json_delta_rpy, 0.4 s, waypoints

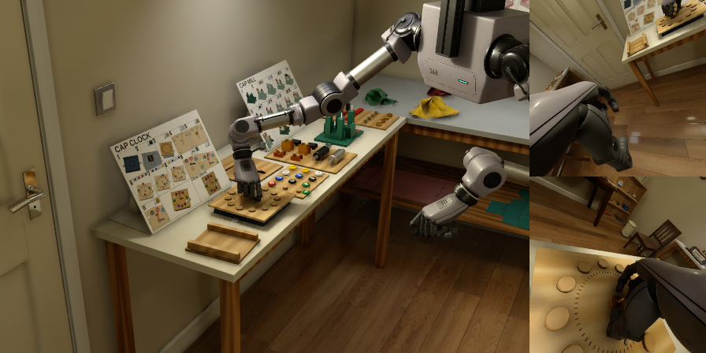R 574 -341 36, 0 0 -100, 24 97 0, 16, tips 15 25 108, 23 68 109, 5 44 74, -11 40 66, -27 37 59. L 420 330 173, 0 0 -100, -87 50 0, 28, tips 16 -17 109, 24 -76 110, 5 -43 74, -11 -40 65, -27 -38 59. Base. Camera 1546 1363 1037, -47 -78 -42, -86 51 0

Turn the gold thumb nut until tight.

{"right": {"position": {"x": -1.0, "y": -0.4, "z": 0.3}, "rotation": {"roll": 0.0, "pitch": 0.1, "yaw": -0.2}, "grip": 0.10, "thumb": {"thumb_x": 1.0, "thumb_y": 4.0, "thumb_z": 0.0}, "index": {"index_x": 0.0, "index_y": -5.0, "index_z": 0.0}, "middle": {"middle_x": 0.0, "middle_y": 0.0, "middle_z": -0.8}, "ring": {"ring_x": -0.2, "ring_y": 0.0, "ring_z": -0.7}, "little": {"little_x": -0.3, "little_y": -0.1, "little_z": 0.1}}, "left": {"position": {"x": -0.2, "y": 0.0, "z": -0.8}, "rotation": {"roll": -0.3, "pitch": 0.2, "yaw": -0.3}, "thumb": {"thumb_x": 0.1, "thumb_y": -0.8, "thumb_z": -0.1}, "index": {"index_x": 0.5, "index_y": 0.0, "index_z": 0.0}, "middle": {"middle_x": 0.0, "middle_y": 0.0, "middle_z": 0.1}, "ring": {"ring_x": -0.2, "ring_y": 0.0, "ring_z": 0.1}, "little": {"little_x": -0.3, "little_y": -0.2, "little_z": -0.1}}, "base": {"forward": 0.3, "left": 0.0, "turn_left": 0.0}}
